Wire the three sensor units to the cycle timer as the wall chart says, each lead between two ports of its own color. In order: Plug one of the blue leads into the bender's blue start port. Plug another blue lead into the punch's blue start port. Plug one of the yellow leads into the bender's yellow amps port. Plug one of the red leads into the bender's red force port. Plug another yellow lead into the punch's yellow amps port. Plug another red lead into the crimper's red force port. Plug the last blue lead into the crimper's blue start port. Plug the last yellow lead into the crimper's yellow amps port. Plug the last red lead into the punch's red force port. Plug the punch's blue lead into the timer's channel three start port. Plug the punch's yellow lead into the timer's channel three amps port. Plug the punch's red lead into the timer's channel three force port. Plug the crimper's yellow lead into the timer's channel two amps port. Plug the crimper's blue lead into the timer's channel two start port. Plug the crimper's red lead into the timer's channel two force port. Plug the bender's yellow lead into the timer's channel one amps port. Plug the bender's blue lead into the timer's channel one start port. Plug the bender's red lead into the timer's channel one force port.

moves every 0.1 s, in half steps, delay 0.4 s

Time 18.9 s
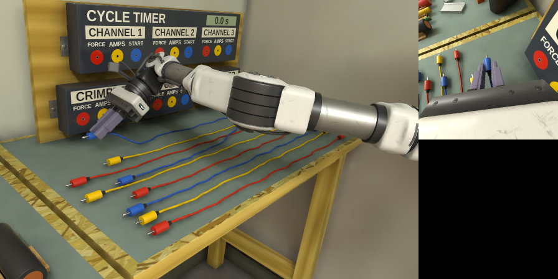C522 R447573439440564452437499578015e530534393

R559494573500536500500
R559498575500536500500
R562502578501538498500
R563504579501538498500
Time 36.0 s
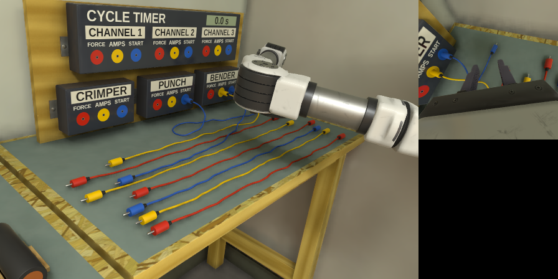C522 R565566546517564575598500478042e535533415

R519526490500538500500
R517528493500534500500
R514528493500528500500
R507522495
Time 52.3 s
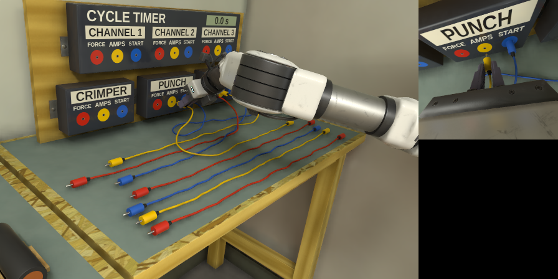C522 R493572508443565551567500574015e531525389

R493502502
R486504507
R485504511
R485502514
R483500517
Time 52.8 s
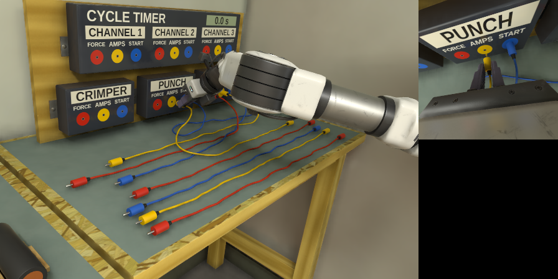C522 R492572508443564551567500574015e531525389

R479500518502500501500
R479500518
R480500517502500504500e501500514
R482500514e501500511
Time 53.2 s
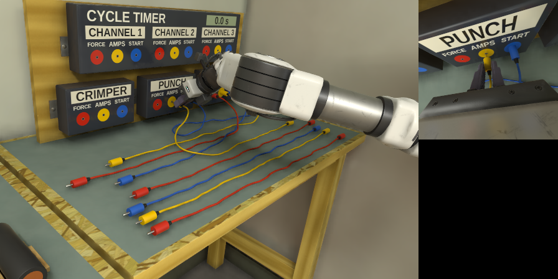C522 R489572510443565551567500574015e531526391

R485500511e500500506
R493500505
R500500500502502501500
R501500498
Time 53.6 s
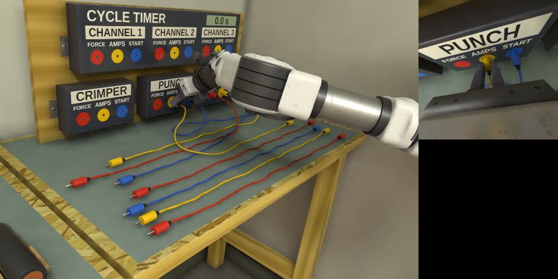C522 R487572512443565551567500574016e531527394

R501500498
hold
hold
hold
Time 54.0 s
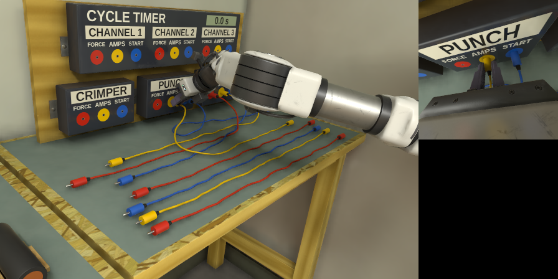C522 R487572512443565551567500574015e531526394

R501500498500500500511
hold
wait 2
R503498497500500500516
R513488488
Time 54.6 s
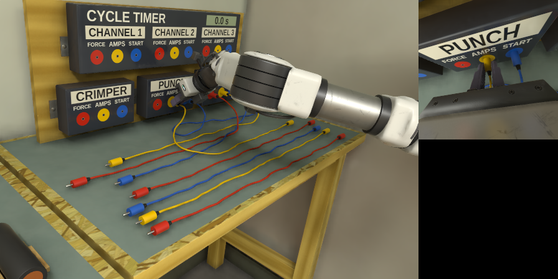C522 R487572512443564551567500574015e531526394

R528476474
R535466448501492498500
R535464424501484498500
R517474411500474500500
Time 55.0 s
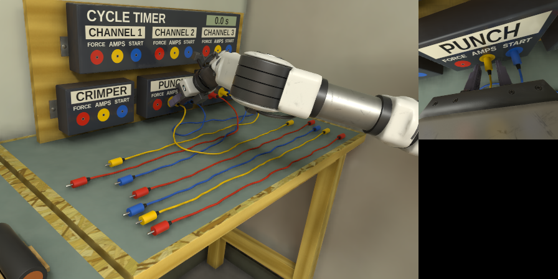C522 R487572512443564551567500574040e531526393

R494488407500466500500e511474454
R481498406500462500500e510480461
R480500408500460500500e510480464
R483498408500460500500e509484468
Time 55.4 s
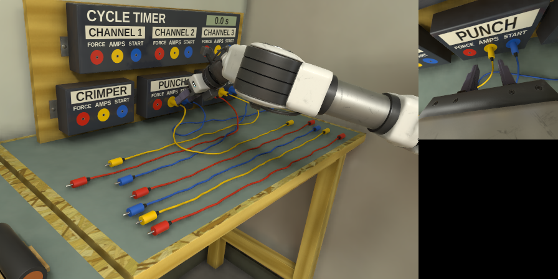C522 R494566501441564549563500578042e532521384

R481498406498460499500e509488468
R481498406498462499500e511488470
R483500408499462502500
R484500406499462502500
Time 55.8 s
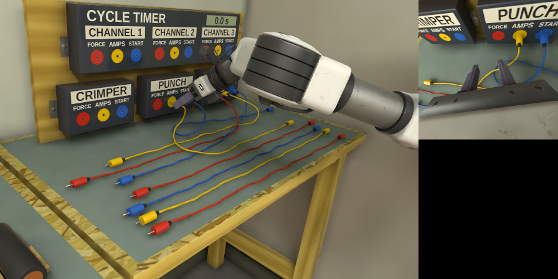C522 R492564482430564531540499591042e535516374

R484500406500460500500
R485498407500460500500
R485498407500462500500
R487500406498462499500
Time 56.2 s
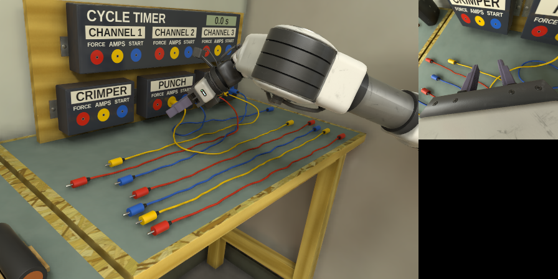C522 R488564461424564510513500599042e537514367

R488502407498460499500
R488504410499460502500e510492479
R488506410499462502500
R491510413500462500500
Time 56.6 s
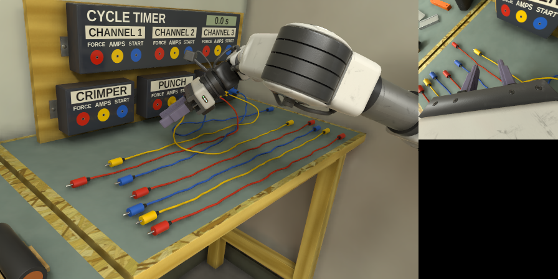C522 R485564441424564488484499599042e539513360

R492518416500462500500
R495530421500462500500
R498540426498462499500
R501542445498470499500
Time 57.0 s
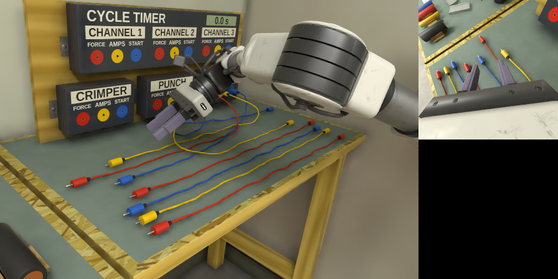C522 R482565421431564467456500590042e542512355

R500540463500478500500
R502526480
R501516493500496500500
hold
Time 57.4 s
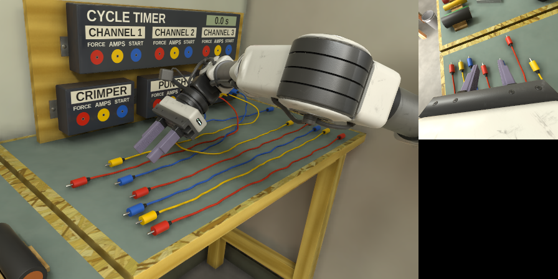C522 R481571404443564449433500574042e542515351

hold
hold
R500514500499500502486
R500530503
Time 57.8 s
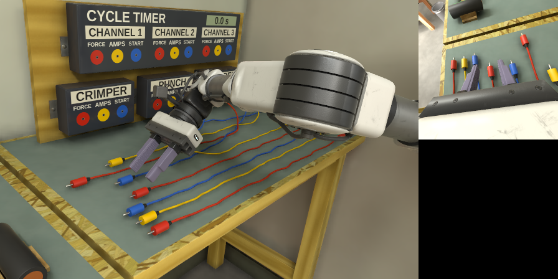C522 R481577399449565443426500567042e541519350

R500538503
R502534501
R501530498
R500522500
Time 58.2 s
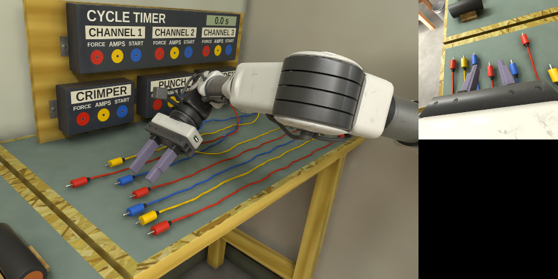C522 R481578399449564443425500566042e541519350

R500514500
hold
hold
R500502500500500497472
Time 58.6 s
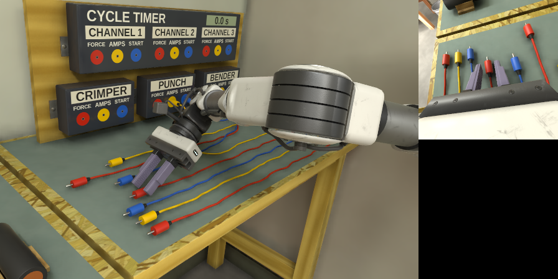C522 R481586399449564443425500566028e539523351

hold
hold
hold
hold
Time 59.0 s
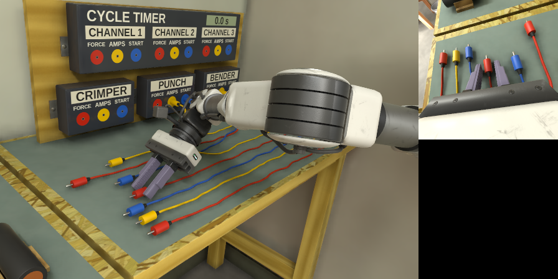C522 R481587399448564443425499566028e539524351

hold
R500498500500502500500
R499478502500506500500
R495454506500510500500
R489440512500520500500
R483438517500532500500
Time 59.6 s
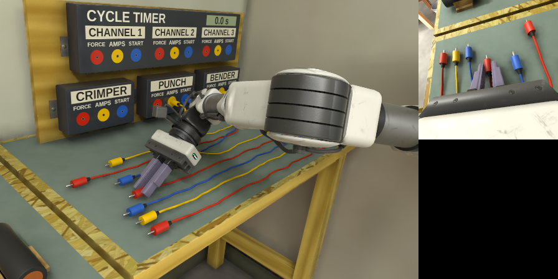C522 R481587399449564443425500566015e539524352

R477444523500538500500
R476452527500540500500
R474462533500540500500
R470472537500540500500
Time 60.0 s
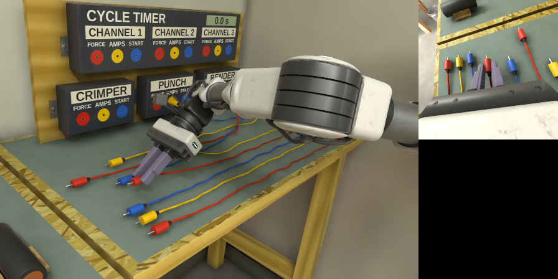C522 R480579401444564447431500573015e541519350

R466482542501540498500
R465488546501540498500
R465494546502538501500
R463496548502538501500
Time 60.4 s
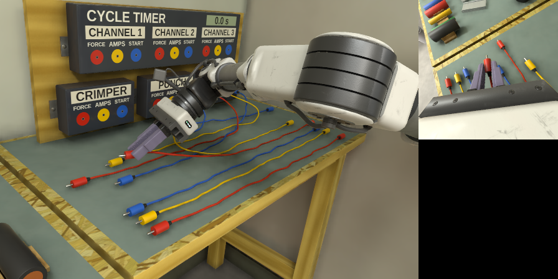C522 R475569406431564465455501589015e546513345

R462500552500540500500
R461502554500540500500
R461504554500540500500
R463506555500540500500
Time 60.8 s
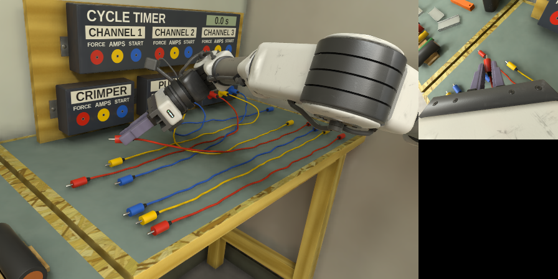C522 R467565416424564487483500599015e547513343

R463508555501540498500e488516514
R464506553501540498500
R465508552502540501500
R465512552502540501500
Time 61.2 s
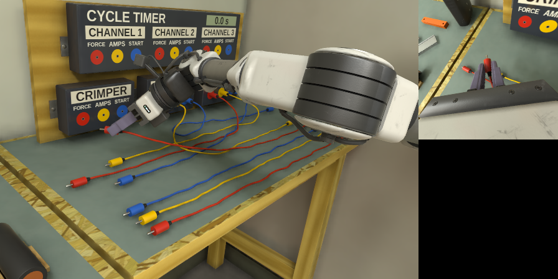C522 R459565427424564509512501599015e545517343

R463520548500538500500
R466524545500538500500
R469522539500530500500
R471516533500520500500
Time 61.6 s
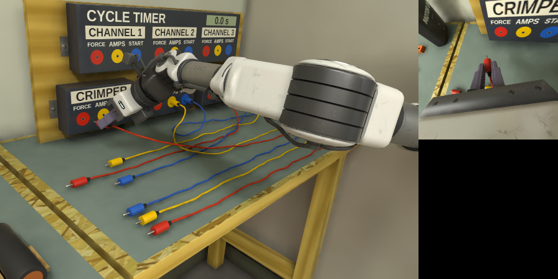C522 R451567439430564531541500591015e542521347

R480510523
R488504511499504502500
hold
R500498500500500500500
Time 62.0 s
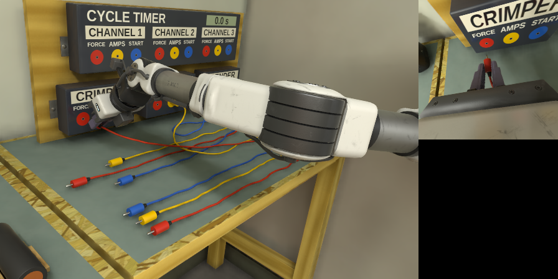C522 R444571449441564549563500577015e538529353

hold
hold
R493498505
R486498509
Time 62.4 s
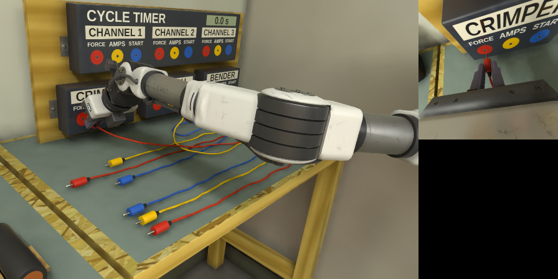C522 R440572452443564551567501574015e536532357

R487498512
R485498511
R481498515
R480500520
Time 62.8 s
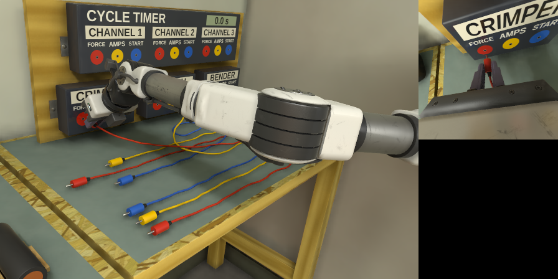C522 R440572452443564551567500574015e536532357

R480500520500500503500
R481500518502500504500
R484500515
R487500512
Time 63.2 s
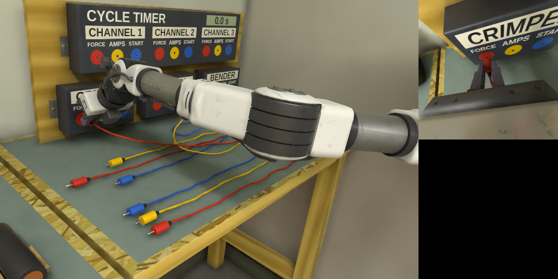C522 R437572455443564551567500574015e534533362

R493500508
R500500500503500503500
R503500500
hold
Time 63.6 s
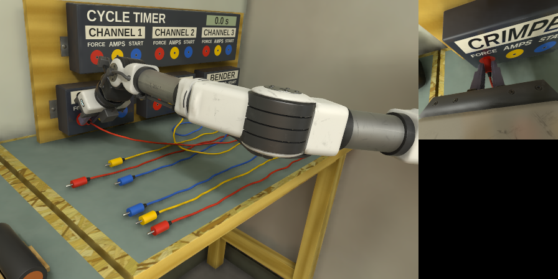C522 R435572456443565550567500574016e533533365

hold
R502500501500502500511
hold
hold
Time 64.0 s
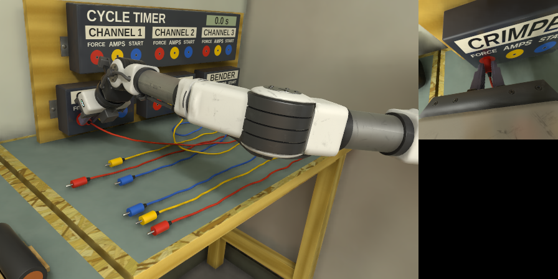C522 R435572456443564551567500575015e533533364

hold
R501498496500500500516
R515488486
R531474471500498500500
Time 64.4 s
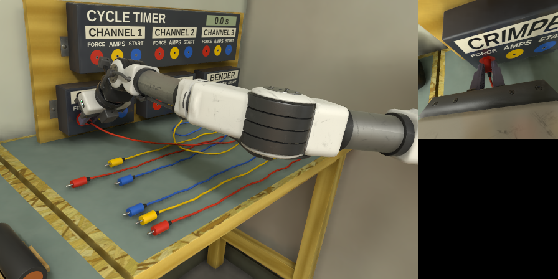C522 R435572456443564551567500574024e533533364

R545464452500492500500
R551464438500484500500
R547476435500474500500
R538490438500466500500
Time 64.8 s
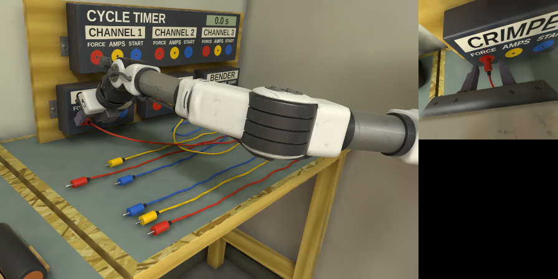C522 R437571455443564551567500574042e534532362

R531496440501462498500
R530498441501462498500
R529498443500462500500
R530498444500462500500
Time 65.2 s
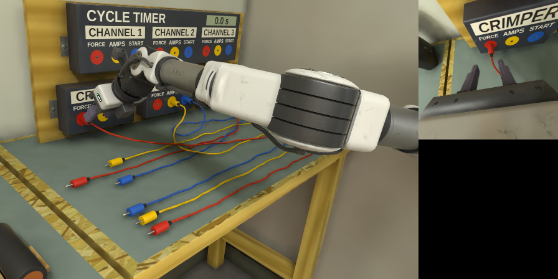C522 R447564443437564544558501581042e541523348

R530498441500462500500e517476486
R530500441498462499500e512492486
R532500443498462499500e506512484
R533500444500462500500
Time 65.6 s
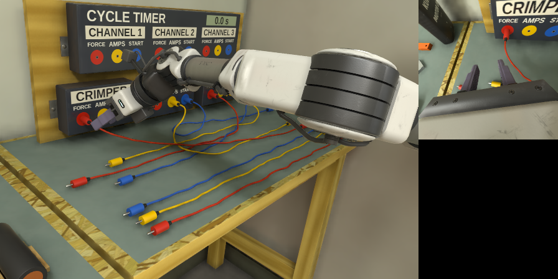C522 R454564430427564525533500594042e547516342

R532500443500462500500
R533500444500462500500
R533504444498462499500
R532506445498462499500
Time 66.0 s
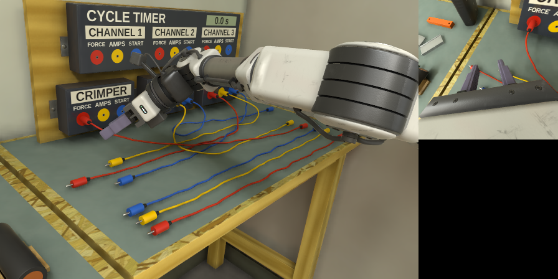C522 R461564418423564504505500600042e549515338

R532506445500462500500
R533508447500462500500
R533514450498462499500
R531520453498462499500
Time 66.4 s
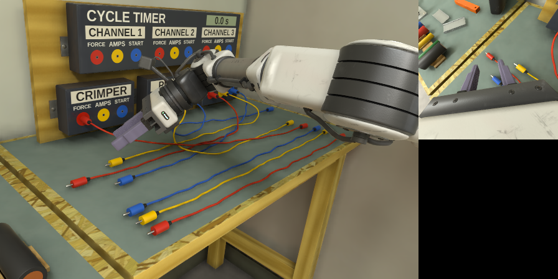C522 R468564405425564483477500597042e551513336

R528530458500462500500
R527538463500462500500e487512512
R524540470500468500500e487502518
R517536478499476502500e488502516
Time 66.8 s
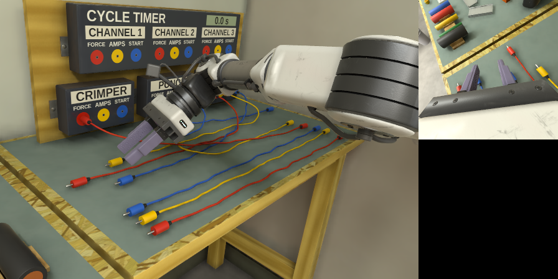C522 R475566394433564462451500587042e552513336

R508524488500486500500
R503514497
hold
R502504501
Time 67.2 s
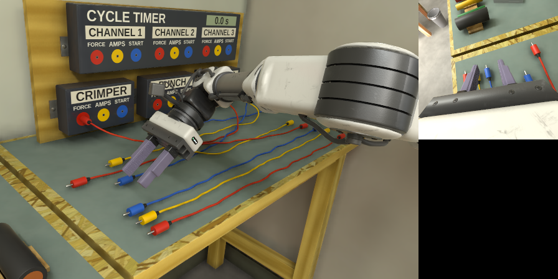C522 R481573386446564446430500571042e549514338

hold
R500500500
hold
hold
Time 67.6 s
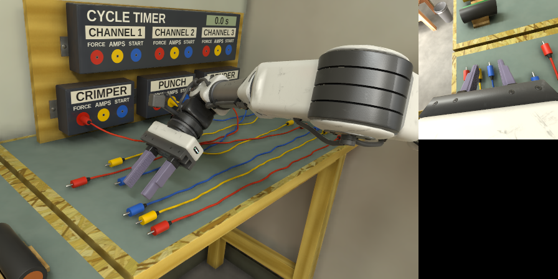C522 R482577384449564443425500566042e548515339

R500516500498500499482
R500530500
R500536500
R500534500
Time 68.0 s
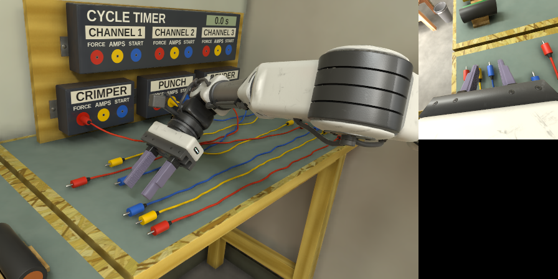C522 R482577384449564443425500567042e548516339

R500528500
R500522500
R500514500
hold
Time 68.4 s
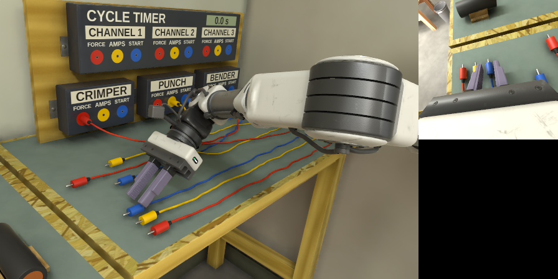C522 R482583384449564442425501566024e547518340

hold
R500500500500500500476
hold
hold
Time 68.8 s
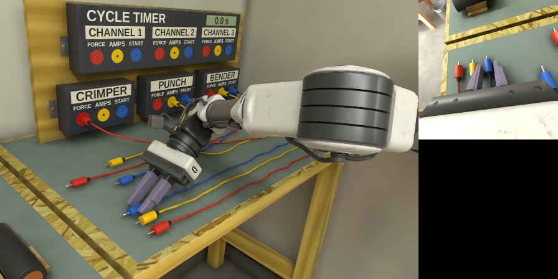C522 R482587384449564442425501566024e546521340

hold
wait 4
R500496500
R497478503500504500500
R496456507500508500500
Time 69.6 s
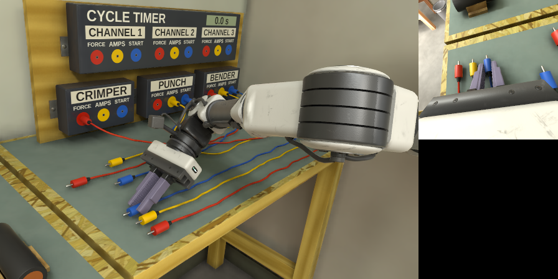C522 R482587384449564442425501566016e546521340

R493438520500518500500
R489432533500530500500
R486438541500536500500
R486448549500536500500e512490489
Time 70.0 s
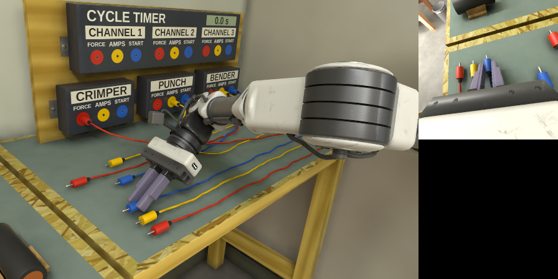C522 R481584385448564443427501568015e546520340

R485462559500536500500e501514490
R485474566502536501500e497514495
R485484569502538501500
R486490573500538500500
